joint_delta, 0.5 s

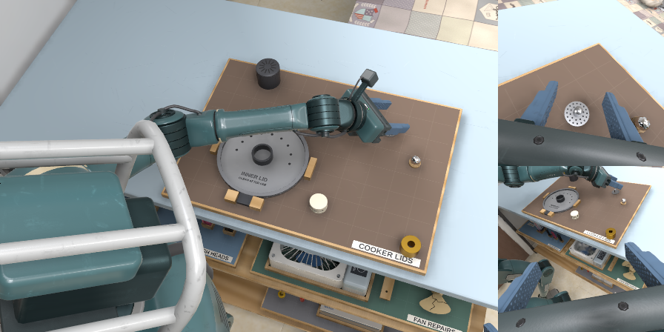R joints -29 54 60 128 -58 86 -42, 301 -320 253, 39 76 -52, 89 -45 1, 110. L joints 57 14 -63 68 -153 43 35, 694 23 61, 76 -31 -57, -37 -93 1, 59. Torso joints 359. Base. Camera 56 -288 1013, 31 42 -85, 68 -72 -10

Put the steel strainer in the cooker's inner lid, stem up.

L476505499511475491514462 B500500500
